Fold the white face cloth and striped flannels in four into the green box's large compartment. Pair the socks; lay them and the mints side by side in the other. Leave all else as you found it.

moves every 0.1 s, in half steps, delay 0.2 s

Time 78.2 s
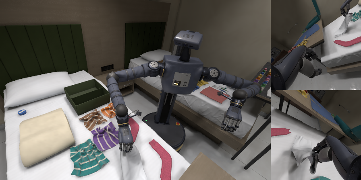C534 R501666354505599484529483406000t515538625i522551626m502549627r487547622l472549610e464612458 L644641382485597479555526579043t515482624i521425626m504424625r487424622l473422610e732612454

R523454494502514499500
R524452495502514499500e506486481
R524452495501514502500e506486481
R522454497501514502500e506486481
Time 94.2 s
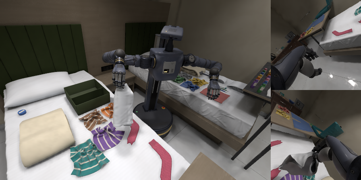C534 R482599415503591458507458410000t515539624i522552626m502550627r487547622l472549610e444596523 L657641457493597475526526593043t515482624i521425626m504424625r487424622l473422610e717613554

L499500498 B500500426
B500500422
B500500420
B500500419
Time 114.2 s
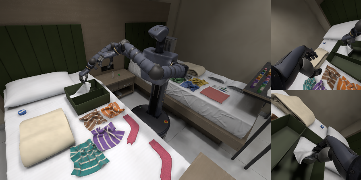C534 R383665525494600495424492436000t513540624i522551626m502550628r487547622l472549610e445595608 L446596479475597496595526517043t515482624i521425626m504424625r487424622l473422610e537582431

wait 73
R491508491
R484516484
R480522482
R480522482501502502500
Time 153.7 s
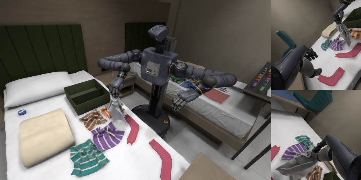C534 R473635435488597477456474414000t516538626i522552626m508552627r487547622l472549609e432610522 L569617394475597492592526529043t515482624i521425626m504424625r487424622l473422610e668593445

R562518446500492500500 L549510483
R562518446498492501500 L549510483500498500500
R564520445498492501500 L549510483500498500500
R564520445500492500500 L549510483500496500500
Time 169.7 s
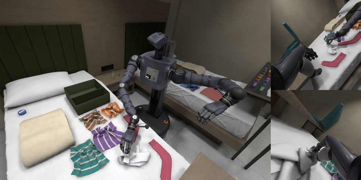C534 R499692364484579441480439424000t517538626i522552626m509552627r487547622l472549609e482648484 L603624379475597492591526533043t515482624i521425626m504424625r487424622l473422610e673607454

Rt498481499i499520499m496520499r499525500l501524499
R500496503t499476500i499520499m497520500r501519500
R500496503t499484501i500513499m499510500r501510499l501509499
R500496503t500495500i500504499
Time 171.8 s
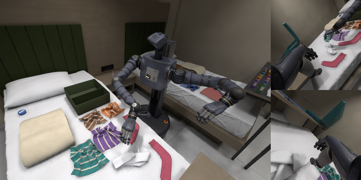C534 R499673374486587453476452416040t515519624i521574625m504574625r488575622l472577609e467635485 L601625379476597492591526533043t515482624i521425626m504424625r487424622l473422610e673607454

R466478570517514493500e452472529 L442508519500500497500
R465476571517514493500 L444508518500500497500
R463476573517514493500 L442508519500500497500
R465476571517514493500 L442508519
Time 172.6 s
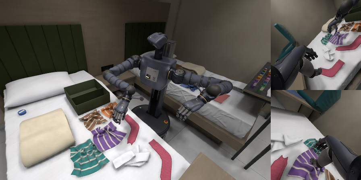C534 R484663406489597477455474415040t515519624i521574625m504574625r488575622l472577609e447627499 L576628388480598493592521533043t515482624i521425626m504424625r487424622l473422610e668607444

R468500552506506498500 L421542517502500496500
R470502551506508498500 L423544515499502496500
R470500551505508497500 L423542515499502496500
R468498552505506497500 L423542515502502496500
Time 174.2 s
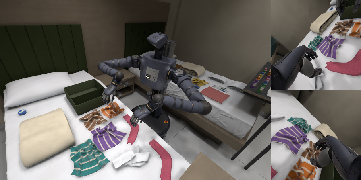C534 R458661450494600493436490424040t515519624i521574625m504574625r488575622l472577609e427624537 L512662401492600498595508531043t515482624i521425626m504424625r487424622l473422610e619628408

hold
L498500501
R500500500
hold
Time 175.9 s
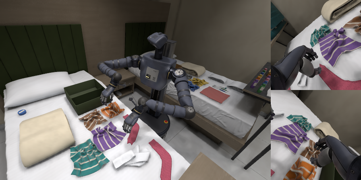C534 R455664450496600496436494423036t515521624i521572625m504572625r488573622l472575609e427625538 L498683405497600498569503573036t515478624i521428625m504428625r487427622l472425610e596641408

R494508499 L470544509502470496500
R492506499502500499500 L471542508502472499500
R493506497502500499500 L483536504500484500500
R498506497503500498500 L496528501
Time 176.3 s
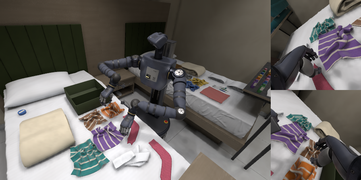C534 R453666449497600496436495423036t515521624i521572625m504572625r488573622l472575609e427626539 L492692406500600499553501585036t515478624i521428625m504428625r487427622l472425610e583648412

R500506497503500498500 L500524500
R498506497503500498500 L500526500500500500500e498504501
R496508498503500498500 L500524500
R496506498503500498500 L500522500
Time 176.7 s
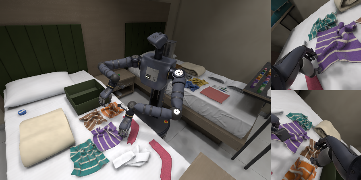C534 R452667449498600498436497423036t515521624i521572625m504572625r488573622l472575609e427626539 L489700407500600500544500590036t515478624i521428625m504428625r487427622l472425610e580651415

R499504498 L500516500
L500510500
L500506500
L500506500
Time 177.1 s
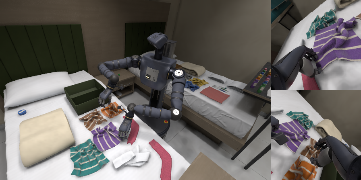C534 R452669448500600500436500423036t515521624i521572625m504572625r488573622l472575609e428627538 L489704407500600500544500590036t515478624i521428625m504428625r487427622l472425610e580653415

L500506500
L500506500
hold
hold
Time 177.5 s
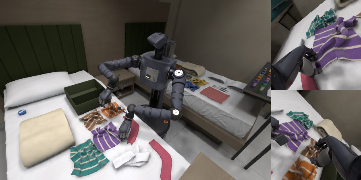C534 R452669448500600500436500423036t515521624i521572625m504572625r488573622l472575609e428627538 L488706407500600500544500590036t515478624i521428625m504428625r487427622l472425610e580653415

Lt500497500i500503500m500504500r500505500l500503500
Lt500496500r500506500l500504500
Li500504500m500504500r500506500
L501504502t500497500i500504500m500505500r500506500l500505500
Lt500497500i500504500r500506500l500505500
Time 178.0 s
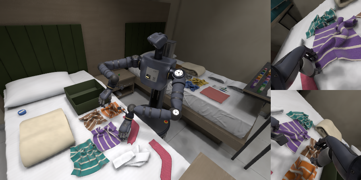C534 R452669448500600500436500423036t515521624i521572625m504572625r488573622l472575609e428627538 L488706407500600500544500590032t515477624i521429625m504430625r487431622l472428610e580653415

Lt500497500i500504500m500505500r500506500l500505500
Lt500496500i500505500m500505500r500506500l500506500
Lt500496500i500505500m500505500r500506500l500506500
Lt500496500i500505500m500505500r500506500l500506500
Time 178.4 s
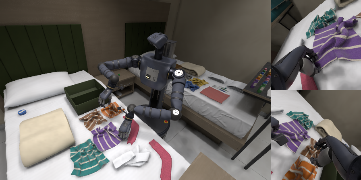C534 R452669448500600500436500423036t515521624i521572625m504572625r488573622l472575609e428627538 L488706407500600499544501590026t515474624i521433625m504434625r487438622l472433610e580653415

Lt500496500i500506500m500505500r500506500l500506500
Lt500495500i500506500m500505500r500506499l500506500
Lt500495500i500507500m500506500r500506499l500506499
Lt500495500i500507499m500506499r500506500l501506499
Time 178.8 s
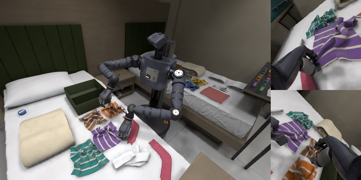C534 R452669448500600500436500423036t515521624i521572625m504572625r488573622l472575609e428627538 L488706407500600499544501590017t515471624i521437626m504439626r487445622l472441610e580653415

Lt500495500i500508499m500506499l501506500
Lt500494500i500508499m500506500
Lt500493500m500505500
Lt500492500i500508499m500506500
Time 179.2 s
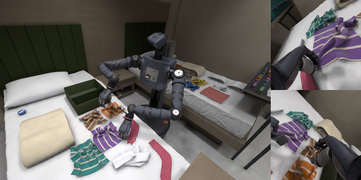C534 R452669448500600500436500423036t515521624i521572625m504572625r488573622l472575609e428627538 L488706407500600499544501590007t515467625i521443626m504445625r487452622l472448609e580653415

Lt500495499i500506499m501502499
Lt502478492i499513495m501507496
Lt504463483i497521491m501512494
Lt506454474i496526487m501514493
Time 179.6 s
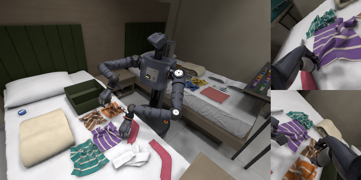C534 R452669448500600500436500423036t515521624i521572625m504572625r488573622l472575609e428627538 L488706407500600499544501590003t515465626i522447626m503449627r487453622l473451610e580653415

hold
hold
Lm501512493
hold
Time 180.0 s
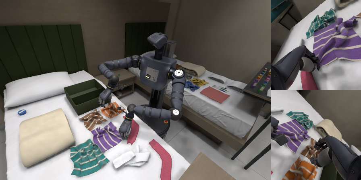C534 R452669448500600500436500423036t515521624i521572625m504572625r488573622l472575609e428627538 L488706407500600500544500590000t515462625i522449626m504451625r487453622l473451610e580653415

hold
Lm500513493
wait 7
R501504494 L503498500
R502510489 L503490500500504500500
R502512486 L500484500500506500500
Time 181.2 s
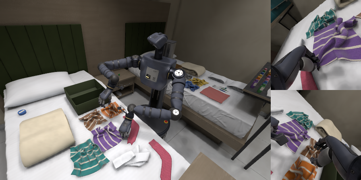C534 R452669448500600500436500423036t515521624i521572625m504572625r488573622l472575609e428627538 L488706407500600500544500590000t515462625i522449626m504452626r487453622l473451610e580653415

R505514487e502498489 L499480498500506500500
R506522484e506506484 L501482494499514498500
R509530479e508514480 L503486490497526495500
R513536476 L504490488497532495500
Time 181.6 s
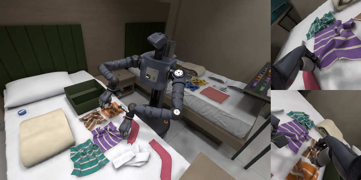C534 R452671446500600500436500423036t515521624i521572625m504572625r488573622l472575609e428627536 L489703407500600500547500588000t515462625i522449626m504452626r487453622l473451610e581652415

R510538476 L504490488498532497500
R510536476 L504486488496532498500
R511536478 L506486488495530496500
R513536476 L505488489497530495500
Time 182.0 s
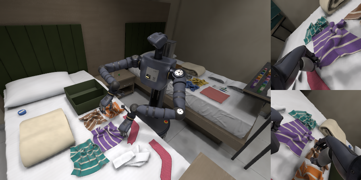C534 R455680440500600500436500423036t515521624i521572625m504572625r488573622l472575609e430631531 L489700404503600496567501574000t516462625i522449626m504452626r487453622l473451610e585648412

R510536476 L504490488497532495500
R510536476 L504490488498532497500e516474488
R511534478 L505490489498528497500
R508522487 L503490493497518500500
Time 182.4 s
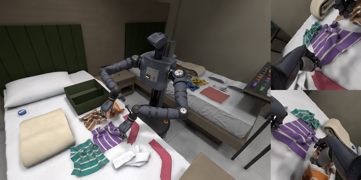C534 R457688435500600500436500423036t515521624i521572625m504572625r488573622l472575609e433635526 L490697401505600492583500556000t516461625i522449626m504452626r487453622l473451610e588644410

R502508496
hold
L500500500
R500500500
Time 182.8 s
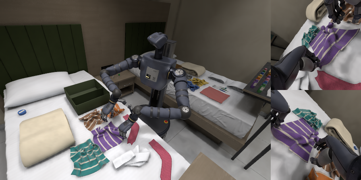C534 R458692432500600500436500423036t515521624i521572625m504572625r488573622l472575609e435638523 L491696400505599490588501547000t516461625i522449626m504452626r487453622l473451610e591641408

R503510498
R505522497
R507530495
R507530495500502500500
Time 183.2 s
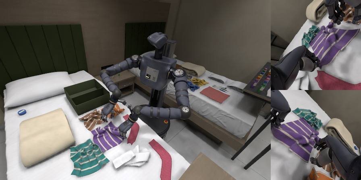C534 R459693432500600500436500423036t515521624i521572625m504572625r488573622l472575609e435638523 L491696400505599490588501547000t516461625i522449626m504452626r487453622l473451610e591641408

R507528495e506506491
R505526494e507508490
R505528494500502500500e508514494
R507528495e508514494
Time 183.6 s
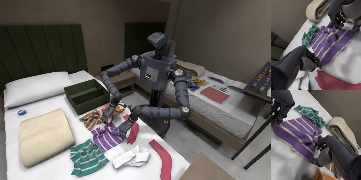C534 R460699431500600500435500424036t515521624i521572625m504572625r488573622l472575609e437641521 L491696400505599490588501547000t516461625i522449626m504452626r487453622l473451610e591641408

R503520498
R500512500
R501508502
R501508502
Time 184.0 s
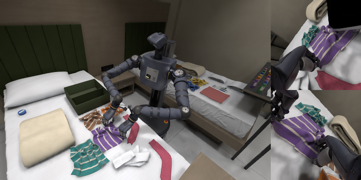C534 R461704430500600501434500424036t515521624i521572625m504572625r488573622l472575609e439644520 L491696400505599490588501547000t516461625i522449626m504452626r487453622l473451610e591641408

R500508500
R500508500
hold
Ri500500501
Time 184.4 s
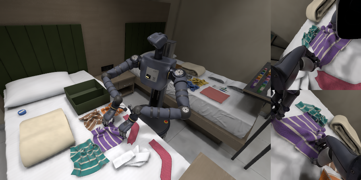C534 R461706430500600500434500424036t515521624i521572625m504572625r488573622l472575609e439645520 L491696400505599490588501547000t516461625i522449626m504452626r487453622l473451610e591641408

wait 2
Rt500505500i500496500m500497500r500496500l501496500
Ri500494500m500496500r500495500
Rt500506500i500493500r500495500l500495500
Rt500506499i500493499m500495500r500495500l500495500
Ri500492499m500495500r500495500l500495500
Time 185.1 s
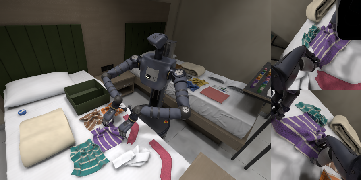C534 R461706430500600500434500424032t515523625i521570626m504570625r488570622l473572609e439645520 L491696400505599490588501547000t516461625i522449626m504452626r487453622l473451610e591641408

Rt500505500i500493499m500495500r500495500l500495500
Ri500495500m500495500r500495500l500495500
Rt500503500i500495500m500495500r500495500l500494500
Rt500505500i500495500m500495500r500495500l500494500
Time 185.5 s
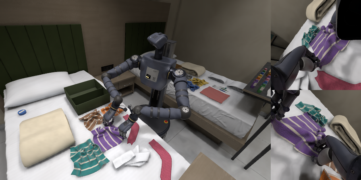C534 R461706430500600500434500424020t515528624i521562625m504565625r488564622l472566609e439645520 L491696400505599490588501547000t516461625i522449626m504452626r487453622l473451610e591641408

Rt500506500i500494500m500495500r500495500l500494500
Ri500493500m500495500r500495500l500494500
Rt500506500i500493500m500495500r500494500l500494500
Rt500507500i500492499m500494500r500494500l500494500
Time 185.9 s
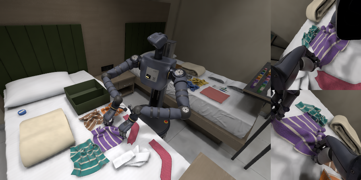C534 R461706430500600500434500424012t515532625i521558626m504559625r488557622l472559610e439645520 L491696400505599490588501547000t516461625i522449626m504452626r487453622l473451610e591641408

Rt500508499i500491497m500494499r500494500l500494500
Rm501493499r500495500
Rt500504499i500496499m501493499
Rt501515496i499493498m501496498
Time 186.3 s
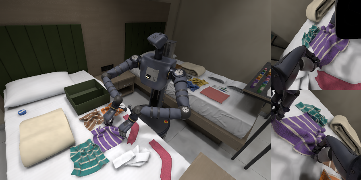C534 R461706430500600500434500424005t515534626i521554627m503556626r488551622l472552610e439645520 L491696400505599490588501547000t516461625i522449626m504452626r487453622l473451610e591641408

Rt503531488i498484494m501492495
Rt505544477i497476488m501488492
Rt506547474i496474487m501488493
hold
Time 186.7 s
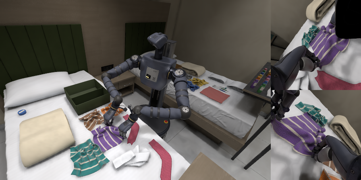C534 R461706430500600500435500424002t515536626i522552626m504553626r487548622l472549610e439645520 L491696400505599490588501547000t516461625i522449626m504452626r487453622l473451610e591641408

hold
Rm498488494
hold
hold
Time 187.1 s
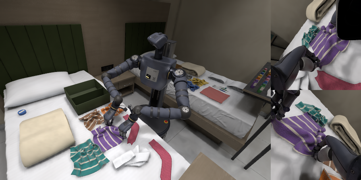C534 R461706430500600500435500424000t516538625i522553626m507552625r488547622l472549610e439645520 L491696400505599490588501547000t516461625i522449626m504452626r487453622l473451610e591641408

R498506501
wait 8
R498498501 L498496497
R498488501503500500500 L498492494
R498482501502498503500 L497488492
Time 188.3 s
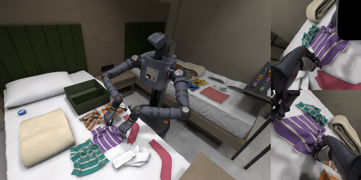C534 R461706430500600500435500424000t515538625i522553626m505552626r488547622l472549610e439645520 L491696400504599490588501547000t516461625i522449626m504452626r487453622l473451610e591641408

R500478500502498503500 L498488494
R500478500502500503500 L498488494
R500478500502500503500 L498488494
R500478500502498503500 L498488494
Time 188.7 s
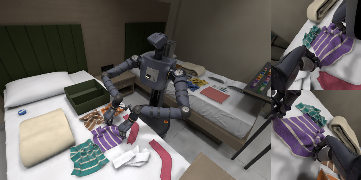C534 R461703430499600502435500424000t515538625i522553626m505552626r488547622l472549610e439643519 L490694398505599490588501547000t516461625i522449626m504452626r487453622l473451610e590640408

R498476501 L498486494
R493468497501500502500 L495478489
R487458495501500504500e492472496 L492468486
R485452496 L490462485498498501500
